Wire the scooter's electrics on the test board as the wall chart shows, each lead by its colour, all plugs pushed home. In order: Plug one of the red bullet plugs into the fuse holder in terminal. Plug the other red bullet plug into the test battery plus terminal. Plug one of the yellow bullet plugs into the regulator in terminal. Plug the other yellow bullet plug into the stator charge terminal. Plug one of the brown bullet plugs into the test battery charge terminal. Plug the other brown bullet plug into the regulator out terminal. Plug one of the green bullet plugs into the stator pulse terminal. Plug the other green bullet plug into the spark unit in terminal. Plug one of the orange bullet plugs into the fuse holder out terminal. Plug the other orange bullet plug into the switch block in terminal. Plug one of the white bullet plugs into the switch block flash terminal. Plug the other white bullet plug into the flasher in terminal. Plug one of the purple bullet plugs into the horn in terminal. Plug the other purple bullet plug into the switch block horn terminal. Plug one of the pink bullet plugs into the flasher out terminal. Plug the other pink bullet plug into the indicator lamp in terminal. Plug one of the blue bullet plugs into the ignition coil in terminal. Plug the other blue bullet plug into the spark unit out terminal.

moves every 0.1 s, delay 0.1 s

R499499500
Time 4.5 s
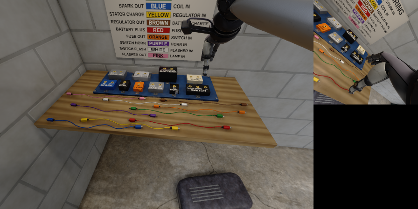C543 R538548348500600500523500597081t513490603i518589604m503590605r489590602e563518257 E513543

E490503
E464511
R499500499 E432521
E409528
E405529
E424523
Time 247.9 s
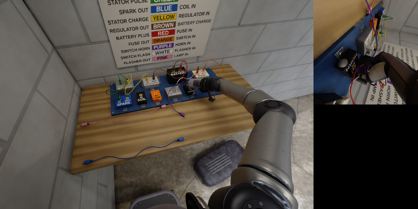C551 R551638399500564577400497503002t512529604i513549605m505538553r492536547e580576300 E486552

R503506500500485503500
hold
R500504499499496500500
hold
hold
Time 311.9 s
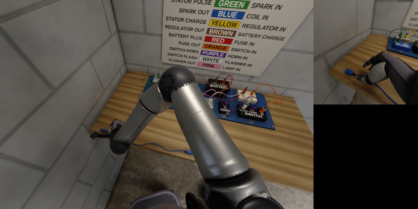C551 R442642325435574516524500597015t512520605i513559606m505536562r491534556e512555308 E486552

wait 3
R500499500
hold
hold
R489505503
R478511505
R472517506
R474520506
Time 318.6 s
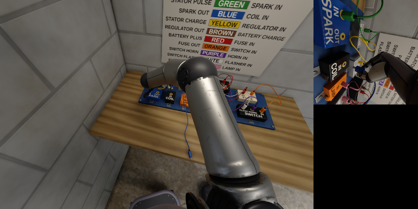C551 R520627383573568502499499600004t513527604i513550606m505537554r491536548e523550310 E486552

hold
R499499498
hold
hold
R499498498
hold
hold
R499499499
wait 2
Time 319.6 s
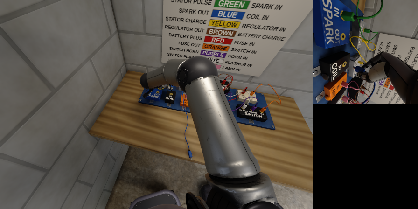C551 R520627383573568502499499600004t513527604i513550606m505537555r491535549e523549310 E486552

R499504499500500499500
R500511499500500496500
R500516499
R500517499
R499515499500500498500
R500511499
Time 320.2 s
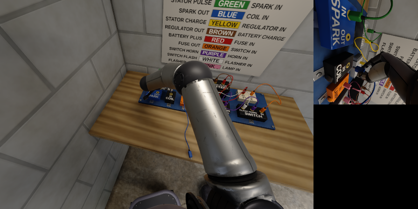C551 R520630383575566501499499600004t513527604i513550606m505537555r491535549e521553310 E486552

R500509499
R500506499
R499505499
hold
hold
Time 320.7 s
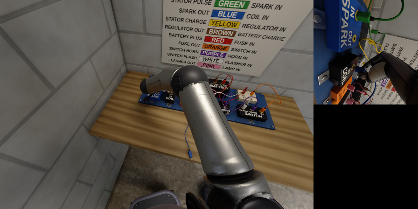C551 R520634383576565501499499600004t513528604i513550606m505537555r491535549e520556311 E486552

Rt501508498i501491497
Rt502509498i502490497m500500499
Rt502510497i502489496r500501499
Rt502512496i502487495m500500498
Rt501513496r500501499
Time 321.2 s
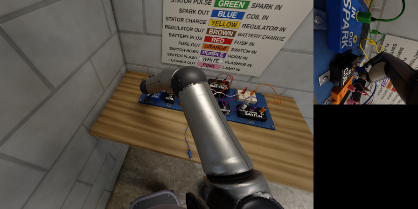C551 R520635383576565501499499600003t513528604i513550606m505537554r491535548e520557311 E486552

Ri502487495
Rr500500499
R500500498t502514495i503485494
R500501498501504500500t503522491i504478490
R500502498502509500500t503523490i505476488
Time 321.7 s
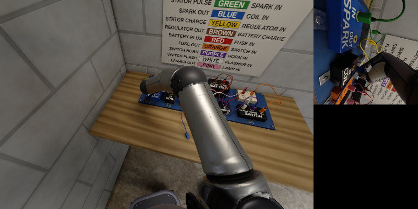C551 R520635383576565501499499600002t513528604i513549605m505537553r491536547e520557311 E486552

R500503497503504500500
R500504496504495500500
R501505495504485500500
R502505494504481500500
R501505495502484501500
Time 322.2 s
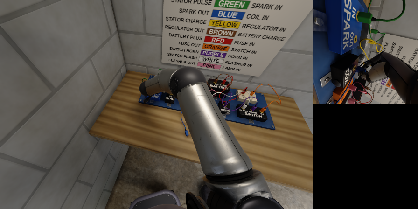C551 R520635383576565502501495600002t512529604i513549605m505537553r491536547e519556311 E486552

hold
hold
hold
hold
hold
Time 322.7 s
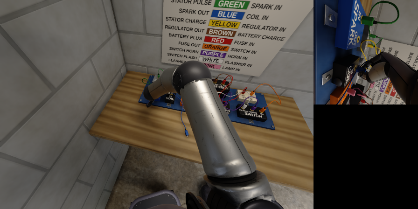C551 R520636382574565517485492599002t511529604i513549606m505537553r491536547e520552310 E486552

R501505499500508500500t504525489i505473487
R501506500501516500500t505526488i506472486
R500507501502522500500i506472485
R500508500502522500500t505526488i506471485
R500508498501510500500
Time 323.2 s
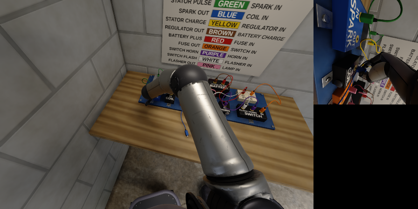C551 R520636383576564509497490599001t511530604i513550606m505537553r491536547e519556311 E486552

R501508496500496500500
R501508495499484500500
R502507496498480500500
R501507498496490501500
R501505500495503501500
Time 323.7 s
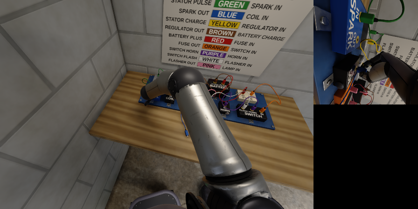C551 R520637383576564512494488599001t509530603i513550606m505537553r491536547e518556311 E486552

R500499501491509500500
R500494502488508500500
R500493501489504500500
R500495500
R500499498501501500500t503520492i504477490
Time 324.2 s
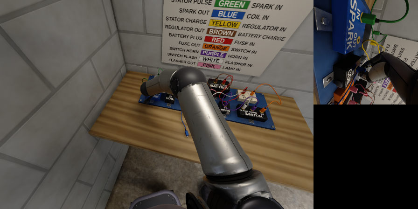C551 R520637382576565502498499600002t512529604i513549606m505537553r491536547e520557311 E486552

R500504496506500500500t503522491i505476489
R500505496507500500500t503525489i505473487
Rt503523490i505475488
Rt503525489i505473487
Rt504527487i506471484
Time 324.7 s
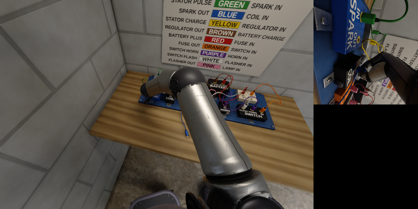C551 R520637383576565504499495600002t512529604i513550606m505537553r491536547e519557311 E486552

hold
hold
Rt504524489i505474487r500500501
Rt503512495i503487494m500500502r500499504
Rt502497500i500503499m500499506r500498506
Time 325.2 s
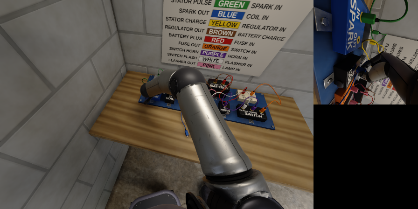C551 R520637383576565505499494600002t511530604i513550606m505537553r491536547e519557311 E486552

Rt501491501i499508500m500499508r500500506
Rt501490501i498508500r500499505
Ri499506500m500500504
Rt501497500i500502500
hold
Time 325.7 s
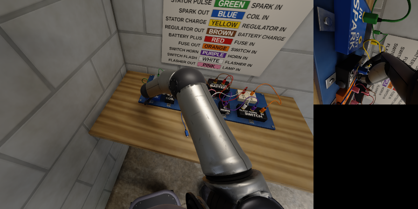C551 R520638382576565504499495600015t512520604i512559605m505536562r491534555e519558311 E486552

R500498500499500499500t500501500
R499495500497500500500
R493488500496500500500
R483478499
R472464499
R464448498
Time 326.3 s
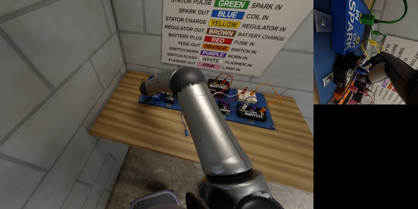C551 R519636382576565502499498600014t513521604i513559606m505536562r491534555e519557311 E486552

R463437498e486473487
R468430498
R477440498
R486460498
hold
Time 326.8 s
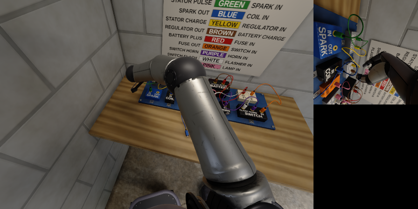C551 R506613382576565502499499600014t513521604i513559606m505536562r491534555e515547306 E486552

hold
hold
hold
B501501500
B504508500
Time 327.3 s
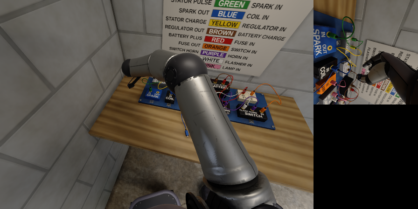C551 R505609382576565502499499600014t513521604i513559606m505536562r491534555e515545305 E486552

B511520501
B519534501
B525544501
R495500501 B527549501
B527549501
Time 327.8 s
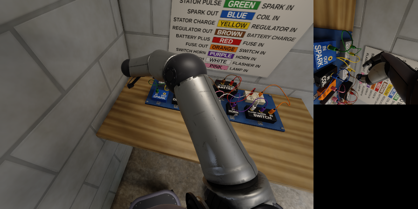C551 R504609382576565502499499600014t513521604i513559606m505536562r491534555e513545306 E486552

B524543501
B518533500
R503499498500500500500 B510520500
hold
hold
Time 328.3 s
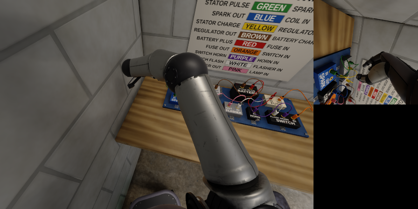C551 R505609382576565502499499600014t513521604i513559606m505536562r491534555e517545305 E486552

hold
hold
hold
hold
hold
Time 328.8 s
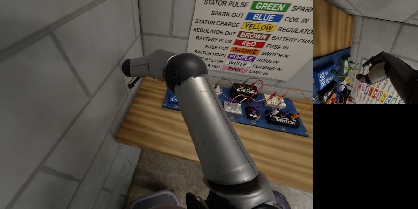C551 R505609382576565502499499600014t513521604i513559606m505536562r491534555e515545305 E486552

hold
R505488495500507501500
R511479489500515503500
R522475480501523505500
R532478471501527506500
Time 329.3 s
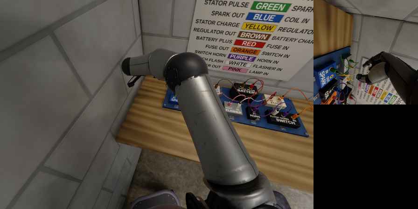C551 R506607381575566498504499600014t513521604i513559606m505536562r491534555e515544305 E486552

R541485463501529505500
R546492458501530505500
R549499454501530505500
R551504452502529505500
R552508451502528504500e534479490
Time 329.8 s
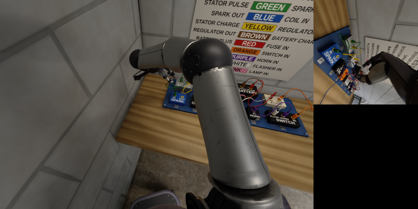C551 R519601369566571475537499593014t513521604i513559606m505536562r491534555e524536303 E486552

R553511451502528504500e535481489
R553514450503528504500
R552517450503527504500
R552520451503527503500
R551523451503526503500
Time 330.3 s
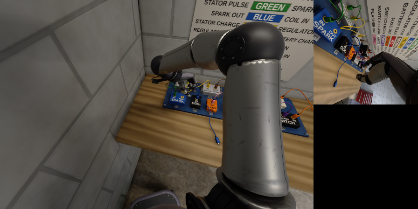C551 R540606348546576455571499571014t513521604i513559606m505536562r491534555e538528299 E486552

R551526452503526503500
R549529452504526503500
R548533454504526502500
R546537455504526502500
R542542460504526501500e528513500
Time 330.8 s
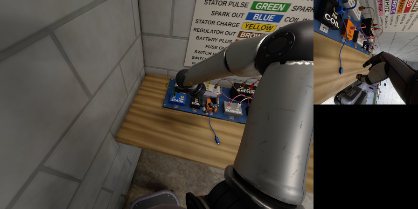C551 R559617330525580446591500542014t513521604i513559606m505536562r491534555e553528296 E486552

R536545464504524501500
R527546473504519500500
R518542481503513500500
R510530489
hold
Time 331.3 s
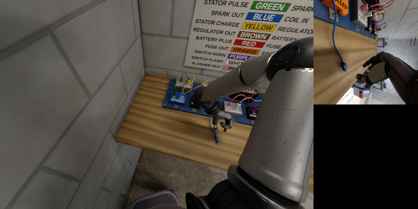C551 R572634317508584446599500514014t513521604i513559606m505536562r491534555e562534298 E486552

hold
R500501499500501500500
R499500499
hold
R499501499
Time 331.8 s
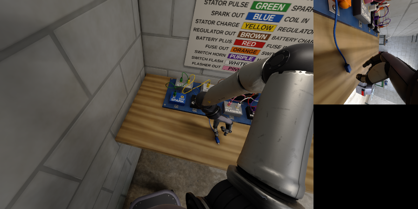C551 R574638316506584446599500511014t513521604i513559606m505536562r491534555e563537299 E486552

R499511499
R500522499
R500528500
R500528500
R500524500
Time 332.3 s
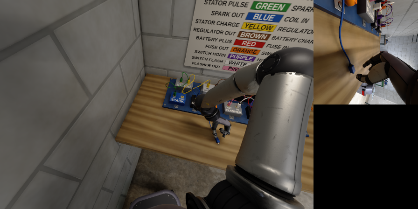C551 R574643316506584446599500511014t513521604i513559606m505536562r491534555e562541302 E486552

R499519499
R499512499
hold
hold
hold
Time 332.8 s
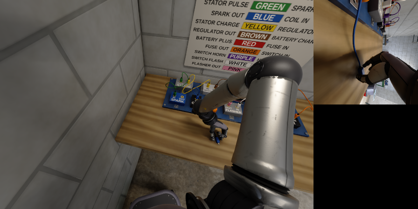C551 R574650316506584446599500511014t513521604i513559606m505536562r491534555e561546305 E486552

hold
Rt500504500i500495500
Rt500505500i500494500
Ri500494500
Rt500504500i501494500
Rt500504500i501494500
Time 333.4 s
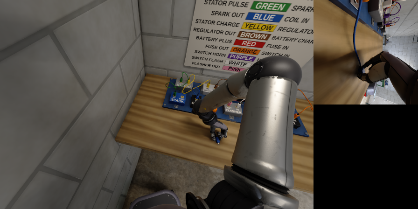C551 R574651316506584446599500511007t513525604i513553606m505536562r491534555e561546305 E486552

Rt500504500i501493500
R499500499t500501500i500496499
Rt500506498i501492497m500500499r500500499
Rt501511496i502488495m500500497r500500497
Rt500508497i501492497
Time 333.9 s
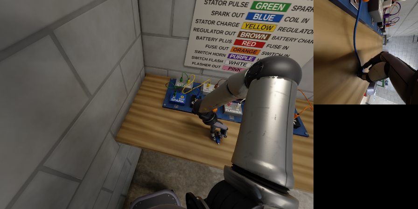C551 R574651316506584446599500511004t513527605i513549606m505536562r491534555e561546305 E486552

R499499499t501506498i501494498m500500497r500500498
R499494500m500500497r500500498
R499487500r500500498
R499478499m500500498
R499472499
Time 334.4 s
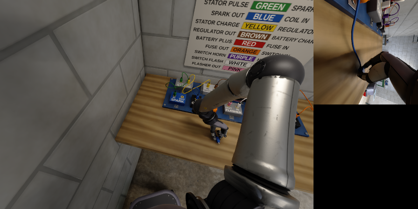C551 R574649316506584446599500511004t513527604i513549606m506536557r492534551e561545304 E486552

R499476499m500501498r500501499
hold
R500493499
hold
hold
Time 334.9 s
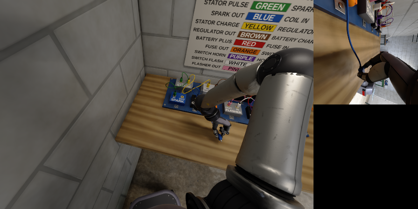C551 R574642316506584446599500511004t513527604i513549606m506538555r491535550e563540301 E486552

hold
R491493503509502501500
R482487507519505502500
R474480512527507503500
R469477515531508503500
R467476519533508502500e487471483
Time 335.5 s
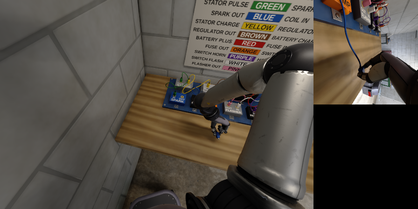C551 R570639318503591458600500507004t513527604i513549606m506538555r491535550e563535298 E486552

R467477522534508501500
R467478525534508501500
R467478527534508500500
R467480529534508500500
R468481531534508499500
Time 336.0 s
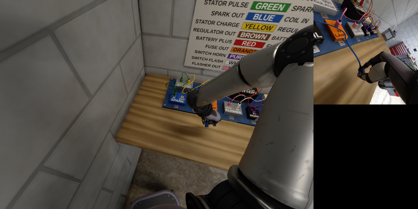C551 R557631329499600502600501497004t513527604i513549606m506538555r491535550e556526293 E486552

R468483534534508498500
R470486536534509497500
R471488540534509496500
R472491543533509496500
R475495546533508495500
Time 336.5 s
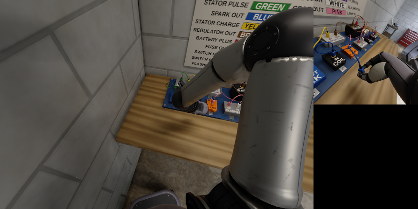C551 R546625344505589545599501486004t513527604i513549606m506538555r491535550e542523294 E486552

R477500550532508495500
R482507554531507495500t500507498r500500499
R487512556528507495500t500506498i501495498
R494517552520505496500t500508498i501493498
R500517545512503497500t501509498i501492498m500500499r500501499
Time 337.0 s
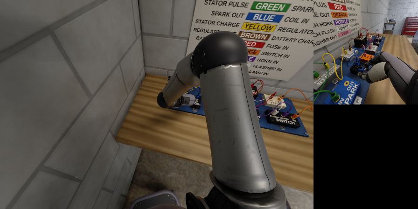C551 R539625364517562576597502476004t513527604i513549606m506538555r491535549e526535303 E486552

R503513530t501510497i501490497m500500498
R503507516t501511497i502489496r500501498
Rt501509497i502490496
Rt501505499i501494498
Rm500500501r500500501
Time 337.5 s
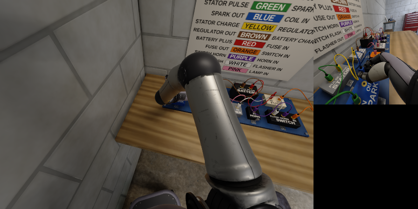C551 R539629376521554582596502474003t513528604i513549606m506538554r491536548e523546308 E486552

hold
Rr500499502
R498501499501499500500
R496508500502499498500
R493515500502500497500
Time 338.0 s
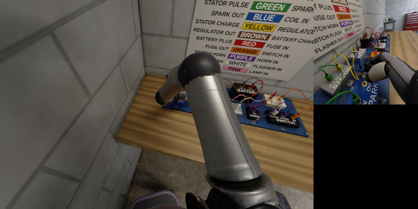C551 R539629377521554582597503474004t513527605i513550606m506538554r491535549e523546308 E486552

R494517500502500497500
R495517500
R498513499
R499509499
R500507499
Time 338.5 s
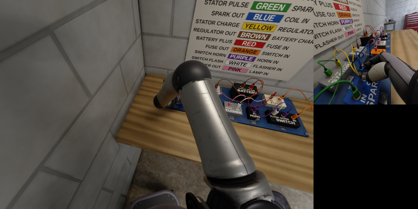C551 R537635377522551583597500474004t513527605i513550606m506538554r491535549e520553310 E486552

R499505499
hold
R499502499t500507498m500500501
Rt499508498i501493498
Rt499509497i501491497m500500499r500501499
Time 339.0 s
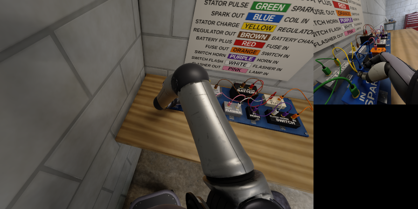C551 R537637377522551583597500475004t514527605i513550606m506538555r491535549e520554311 E486552

Rt500510497i502490497
Rt500511496i502488496m500500498r500501498
R500501499500498499500t501515495i503484494r500500499
R500502499500494498500t502522490i504477489
R500503499499492497500t502523490
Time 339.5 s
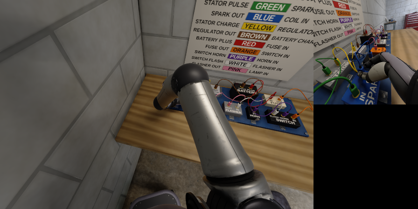C551 R537637377522551583597500475003t514528604i514549606m506538553r491536547e520554311 E486552

R499504500499499496500t501523490i503477489
R497505501499508496500
R496506501498516496500
R496506501498518497500
R497506500498514498500
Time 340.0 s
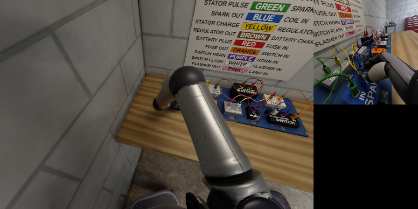C551 R537638378526550583596495473002t514529604i514549606m506538553r491536547e518557311 E486552

hold
hold
hold
R500504500
hold
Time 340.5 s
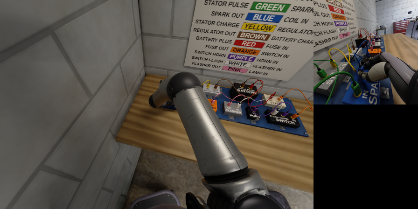C551 R537638378537550578592493461002t515529604i515549606m506538553r491536547e518562312 E486552

R501504499499498500500t500525489i504474487r500500499
R502506498499491500500t500525488i504473486
R503507498499483499500
R503508498499478498500e495488496
R502509498498480498500
R499509499498493499500
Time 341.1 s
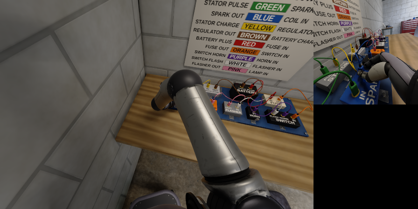C551 R537639378527550583596492474002t516529604i514549606m506538553r491536547e517559312 E486552

R497509500498507500500
R497508501498518501500
R498508500498518502500
R500507500499507502500
R501504499500495504500
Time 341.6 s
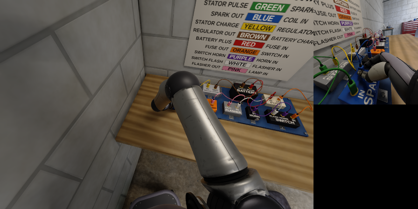C551 R537640378529550582595491472001t516530603i514550606m506538553r491536547e516561312 E486552

R502499499501491507500t497524489i505472485
R501495499501493509500
R500495499
R500497499
R500502499500500499500t500521491i504476489
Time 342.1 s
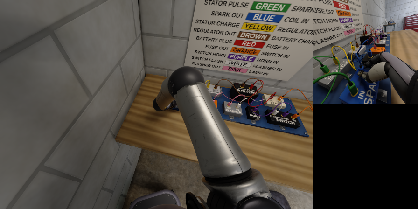C551 R537639377523551583597499474002t513529604i514549606m506538553r491536547e518556311 E486552

R500506499500500497500t499513496i502484494
R499506499499500496500t499512496i502486494
Rt500515495i503483493
Rt500519493i504481492
Rt500522491i504478490
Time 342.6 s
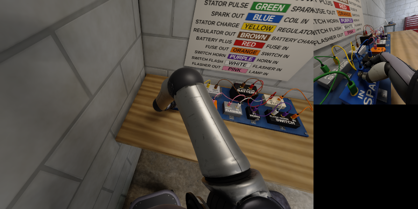C551 R537639377524551583597497474003t513528604i513549605m506538553r491536547e518558311 E486552

Rt500524489i505476488
Rt500526488i505473486
R500504499t500518493i503482492
Rt500504499i501495499
Rt500499500i499501500
Rt499497500i499502500
Rt499497500i499503500
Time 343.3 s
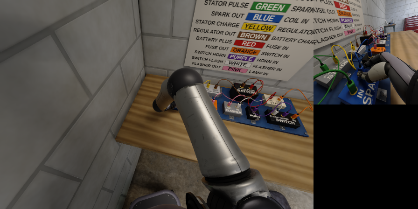C551 R537640377524551583597496475005t515527604i514550606m506538553r491536547e518558311 E486552

Rt499495500i499506500m500500501r500500501
Rt499494500i499507499m500500503r500499502
Rt498497500m500499503r500498506
Rt499499500m500499506r500499505
Ri500501500m500499506r500499504
